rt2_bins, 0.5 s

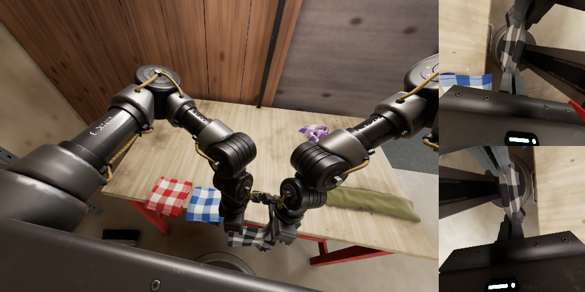R 264 -108 891, -25 16 -95, 97 2 -25, 4. L 263 -17 892, -25 -16 -96, -97 2 25, 4. Base. Camera 126 13 1448, 63 12 -77, 18 -98 0

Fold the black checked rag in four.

0 147 128 117 129 135 129 253 147 128 118 128 136 128 255 128 128 128
